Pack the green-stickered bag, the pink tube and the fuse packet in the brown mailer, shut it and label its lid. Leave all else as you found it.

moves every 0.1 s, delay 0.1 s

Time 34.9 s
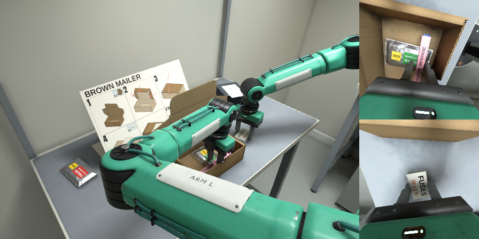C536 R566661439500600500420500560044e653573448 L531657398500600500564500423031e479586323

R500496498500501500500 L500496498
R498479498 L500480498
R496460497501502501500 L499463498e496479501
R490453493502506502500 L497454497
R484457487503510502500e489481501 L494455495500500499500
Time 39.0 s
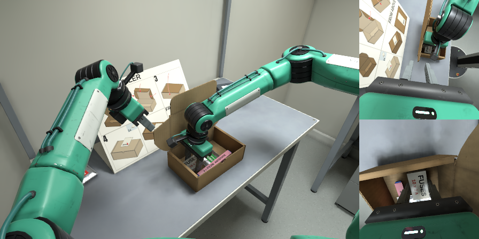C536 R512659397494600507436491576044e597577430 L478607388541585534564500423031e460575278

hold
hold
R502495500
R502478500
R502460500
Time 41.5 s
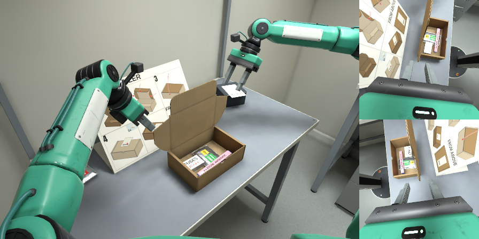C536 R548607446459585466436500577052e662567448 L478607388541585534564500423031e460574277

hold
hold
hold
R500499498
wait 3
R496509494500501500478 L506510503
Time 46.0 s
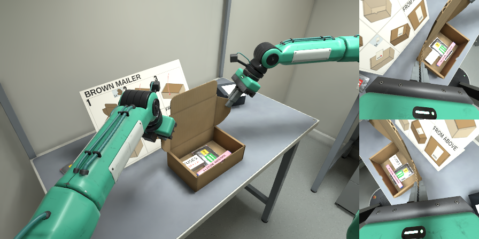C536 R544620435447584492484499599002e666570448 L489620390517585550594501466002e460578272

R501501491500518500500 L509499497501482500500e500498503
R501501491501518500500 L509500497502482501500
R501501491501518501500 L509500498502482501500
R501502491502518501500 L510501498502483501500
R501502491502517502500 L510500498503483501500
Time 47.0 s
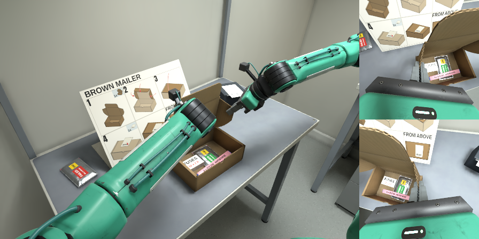C536 R544621426447578534550496587002e658572448 L498622388476578558594505533002e461581278

R501505490504515506500 L510504498508485502500e505511517
R501506489505515507500 L511504497509485503500
R502508489506514509500 L511506496510486504500
R503509489507512510500e480519495 L511507496512488505500
R504510490509510511500e483519495 L510508496513490506500
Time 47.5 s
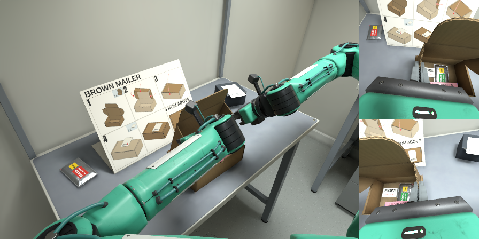C536 R544624420449565556573498569002e647580447 L503625387454565560581502559002e464589286

R505512490510507511500 L509510494514493507500
R505513491511504511500 L508511493513497509500
R505512493511502510500 L507510493512499509500
R505511494510501509500 L506509495511499508500e505514498
R505510495509500507500 L505508496509500507500
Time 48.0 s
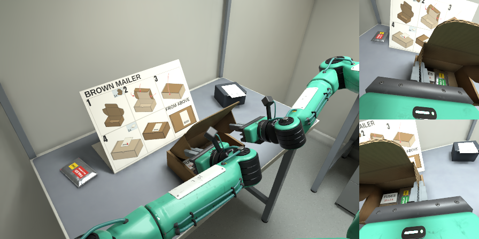C536 R546630416443541571579502562002e641591444 L507630384440541569575498566002e468601288

R504509496507500505500 L504507497507500506500
R503507497506500504500e497507498 L503506497506500505500
R502505497504500503500 L502503498
L501501499501500501500
L501499499
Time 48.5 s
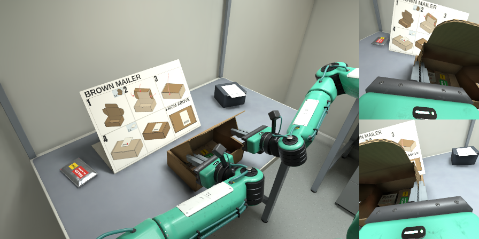C536 R547633415440527575579503562002e639596442 L508634383437528573575498566002e470606287

hold
hold
R501501499500500499540
R501501499500500499540
R501500499500500500539
R501499500
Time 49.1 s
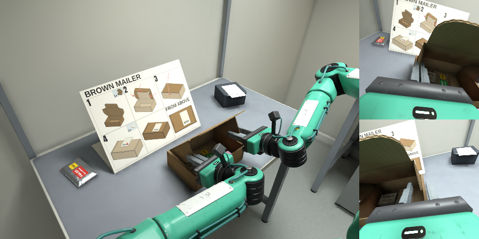C536 R548634414440528575579502562042e639597442 L508634382437528572575498566002e470606287

hold
hold
hold
hold
R506496494
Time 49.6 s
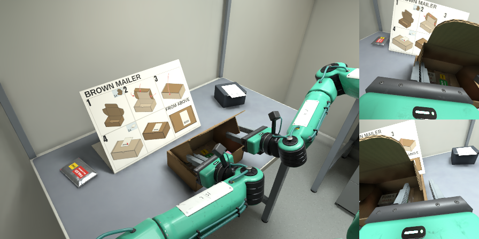C536 R548634415440528575579503562054e639597442 L508634382437528572575498566002e470606287

R515492483
R518488482501498499500e501497501
R515484492502494497500
R512480506503490495500
R510475518504487494500
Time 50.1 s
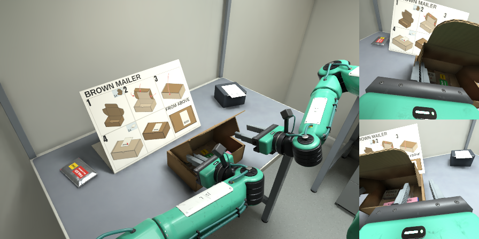C536 R554628410437528572575499566054e641595443 L508634382437528572575498566002e470606287

R510471524505484493500e555450512
R510471525505483492500e560448506
R508471523504484492500e559455499
R505472520504484492500e554461494 Le500500500
R501475515505483493500e544466492 Le500501500
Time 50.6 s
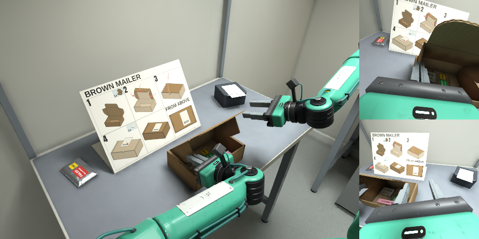C536 R559613423422533554551483584054e669571447 L508634382437528572575498566002e470606287

R496478509505483493500
R492482502505483492500
R489486497505483492500
R487489493504484492500
R485491490504484492500e489472499
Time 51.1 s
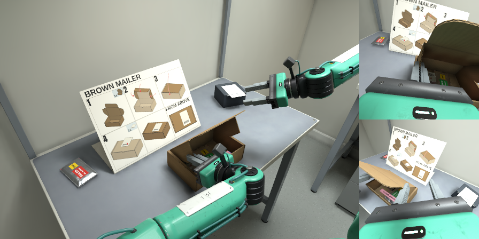C536 R555604425414541531520470593054e685556444 L508634383437528572575498566002e470606287

R482492486505483493500e480469499
R479493484505484493500
R478494482505484492500
R478495480505483492500
R478495480505483492500
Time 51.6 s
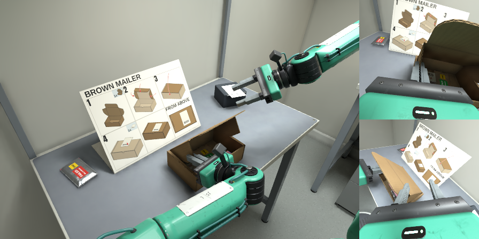C536 R544600418415551509486461591054e674539443 L508634383437528572575498566002e470606287

R478495481505484492500
R478495481505484492500
R478496480505484492500
R481497481504485493500
R485499483504488495500
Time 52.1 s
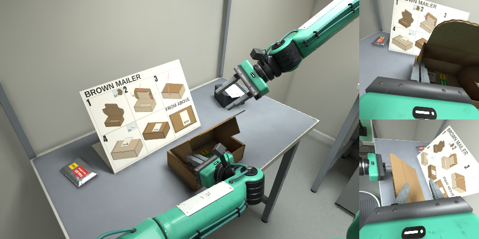C536 R532599408424564489453458578054e651512433 L508634383437528572575498566002e470606287

R489502482503492496500
R492508478
R496514477
R502520482
R504523488
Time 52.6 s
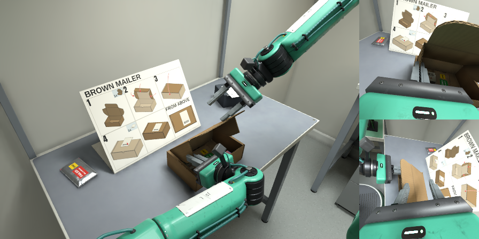C536 R527603397428568484444458571053e637506426 L508634382437528572575498566002e470606287

R503527493
R499529499
R496527504e492531515
R496520505
hold
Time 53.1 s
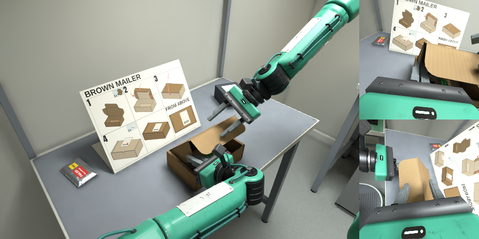C536 R528616395428568483443458571054e635521436 L508634382437528572575498566002e470607287

hold
hold
L502498500500501500538
hold
hold
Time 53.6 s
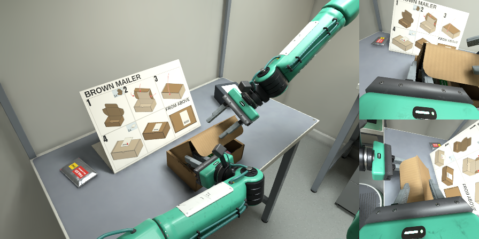C536 R527617396428567483444458571054e634524437 L508634383437528573575498566025e470606287

hold
L504498493
L513494482e500501499
L514495476499500498500e499500494
L504500478497501496500e497497485
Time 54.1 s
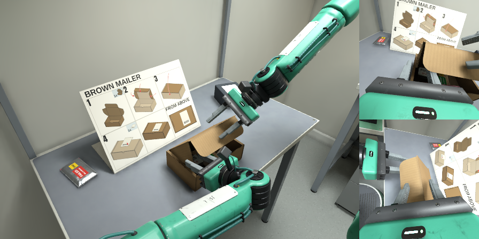C536 R527617396428567483444458571054e634524437 L511632378438528573576498565040e470607286

L489511479494501493500e490490469
L475521477491502490500e487481454
L468523478489503488500e487474448
L467520483488503487500e489470454
L471513493487503486500
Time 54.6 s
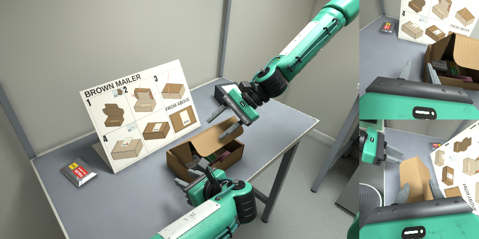C536 R527617396428568483444458571054e634524437 L501641366447549569577495563040e465600268

L477505504487503486500
L482496514488503486500
L486490521488503486500
L489484527488503486500
L491480532487503486500
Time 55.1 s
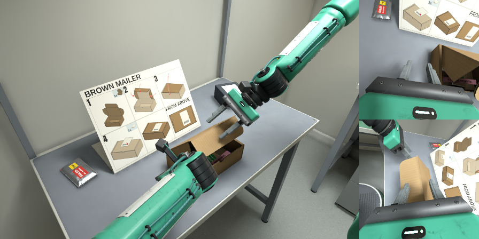C536 R527617396428568483444458571054e634524437 L490640372466575557578488561040e461585261

L493481534487503486500e497477537
L496483535488503486500
L500487535488503486500
L505492535488503486500
L510498536488503487500
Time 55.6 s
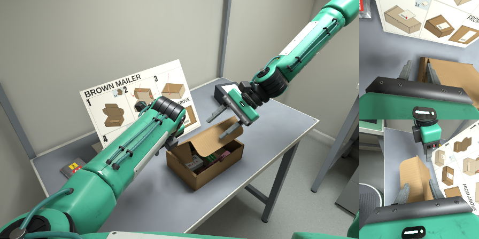C536 R527617396428568483444458571054e634524437 L487632391491592539578482560040e460575280

L515503538488503487500
L519508539488503486500
L521512538488503486500
L521514535489503487500e526510555
L518515529490502489500
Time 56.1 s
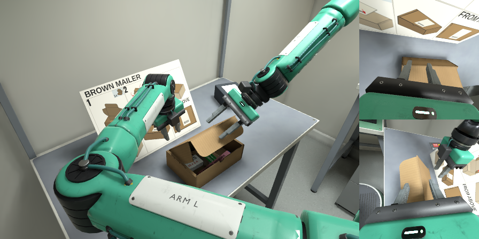C536 R527617396428567483444458571054e634524437 L495635412518597517576476561040e469578308

L513518519493501493500
L508525510
L504527503500500499500
L502525499
L501517499
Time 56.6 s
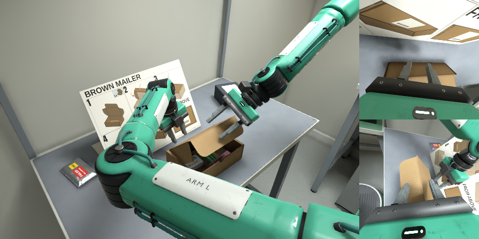C536 R527617396428567483444458571054e634524437 L500648420527596508574474562040e478584323

L501507499500500501500
hold
hold
L500499499
hold
hold
L500499499
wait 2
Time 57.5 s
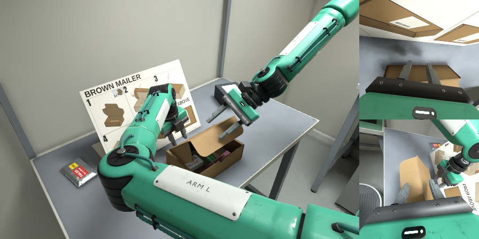C536 R527617396428567483444458571054e634524437 L500651420527596508575474561040e479587323

L500500500
hold
L501499498500500500540
L504499494500500500540
R500502501 L507499490500500500540e496498494
R499506503501499500500 L508499489
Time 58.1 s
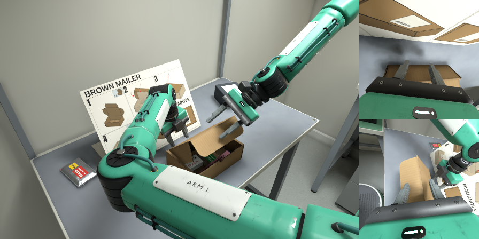C536 R527617396428567483444458571054e634524437 L501651419527596508574474562066e478587322

R498512505500498500500 L506498490
R498515505500498500500
R499516503 L502500498
R501515501
R502515500
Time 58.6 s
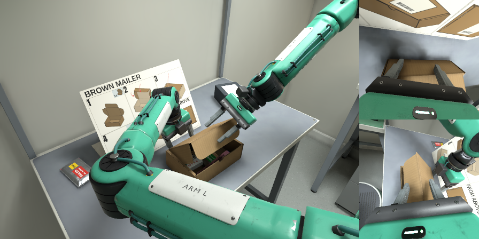C536 R527623397429567480441459570054e633529439 L503651416526596508575474561084e476586320

R503515499
R504515498
R504515497
R504514497
R505514496
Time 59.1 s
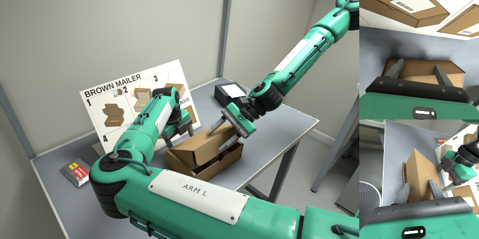C536 R528631395429567480442459570054e634539443 L503651416526596508575474561084e476586319

R505513496
R503508498
R502504499
hold
hold
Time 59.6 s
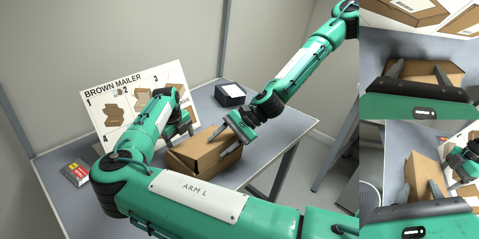C536 R529635394428567481442458570054e634545445 L503651416526596508575474561084e476586319

R504506496495500495512
R507510492490500491500
R507512493490500491500
R506515494492500493500
R504517496495500496500
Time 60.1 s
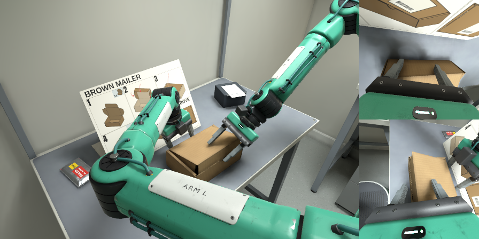C536 R531639392434571474439470573066e630541442 L503651415527596508575474561084e476586319

R503517498498500498500
R502511499
R502501499
R502487500
R503473504501500499500
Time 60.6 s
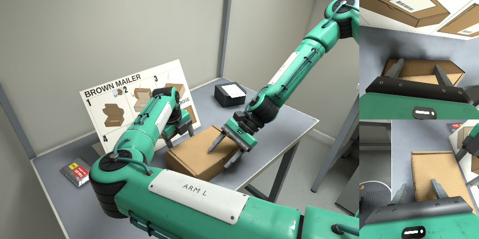C536 R532644391437572471438475574066e628544443 L504651415527596508575474561084e476586319

R506472512505503501500
R511482522510506502500
R516490533513508503500
R519494539514508503500e530502506 L501499500
R520495541515509503500e533507507
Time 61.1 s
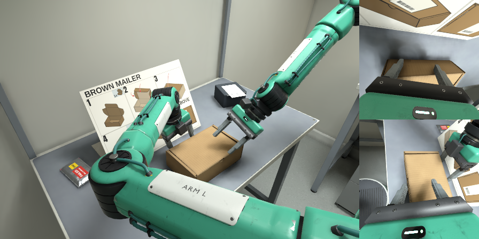C536 R536634400434573485444465575066e637535442 L503651415527596508575474561084e476586319

R519495541516509503500e536517509
R519495541516509503500e538527509
R520496541516510504500e539532508
R520497541516510504500e539536506
R519498540515509503500e534535503
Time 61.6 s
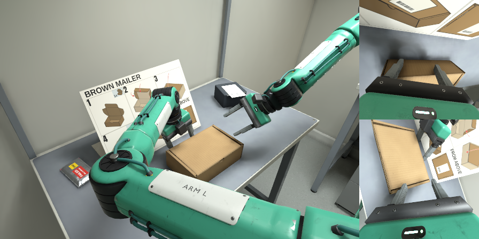C536 R547632423429569517459441569066e658545446 L504651415527596508575474561084e476586319

R519499538515509503500e528528501
R518500536516509503500
R516501534516510503500
R516503533516510504500e511525499 L500497499
R516503533516509504500e513528499 L498483502
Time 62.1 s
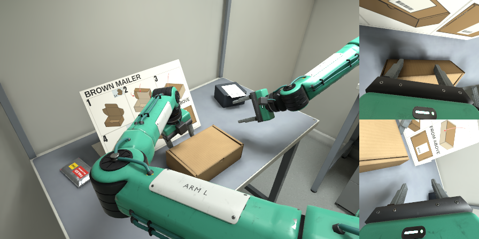C536 R557632444431555547474421555066e672559447 L504651416527596508575474561084e476586319

R518503533516509503500 L497469504
R518502533516509503500 L501464503500499502500
R518504532515509503500 L507469500499499504500
R517504532515509504500 L518473498498500508500e504479511
R517503532516509504500 L527476495496500511500e507475515
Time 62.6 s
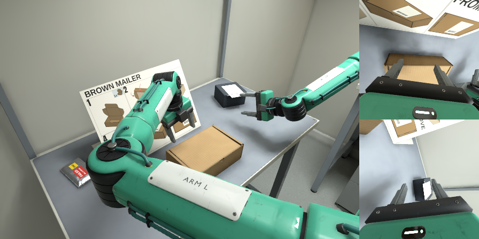C536 R566634463438533571487406533066e678570446 L504638417524597508575477562084e476580321

R517503531515509503500 L532478493496499513500
R516503528514509503500e493511501 L530481493496499512500
R513501522512507503500e491509501 L524485494497499509500
R508501515508505502500 L516490496498499506500
R504499507504503501500 L507494497499500503500
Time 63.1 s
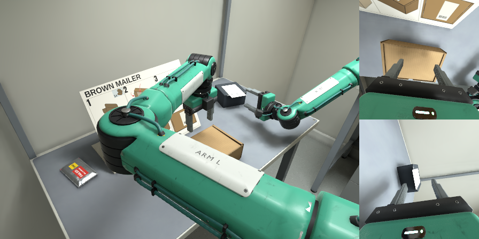C536 R574637479449509586497400508066e677577446 L519627415503600501577497564084e480568329

R501498501
L500499498
L500499498500500500500
hold
hold
hold
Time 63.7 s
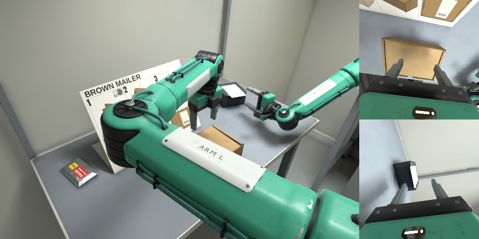C536 R575637482452505587498400505066e676578446 L521626414500600500577500564084e481566330

R499499498
hold
hold
hold
R494508508500498499460 L500499498500500500460
R488516517501497499500 L500499498500500500460
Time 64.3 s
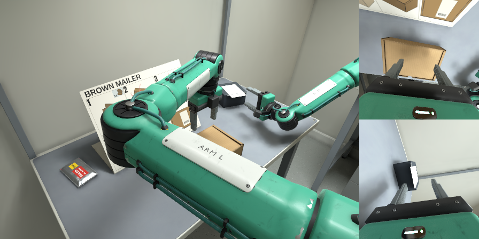C536 R575637482451505587498400505066e676578446 L521626414500600500577500564083e481566330

R486514519501497500500 L500500498500500500462
R488507518e485503502
R489502516e487501502
R491500513e488499502
R495499507e492501501
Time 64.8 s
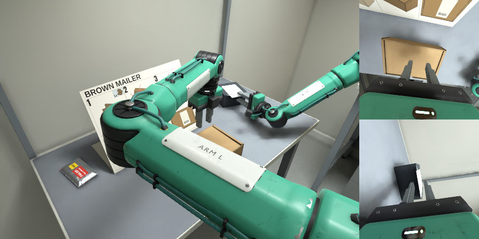C536 R568643492448505585497400504026e670580446 L521626414500600500577500564036e481566330

R498498502
L500499499
hold
R500499498500500500494
hold
R500498499500500500494
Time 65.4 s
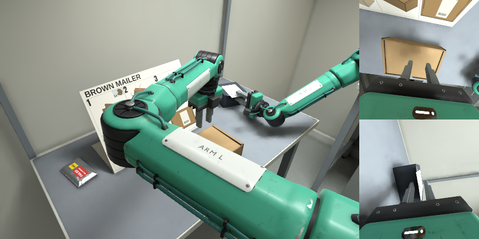C536 R567643494448505585497400504022e668580447 L521626414500600500577500564036e481566330

hold
R500498499500500500494
R500499498
R500499498500500500497
hold
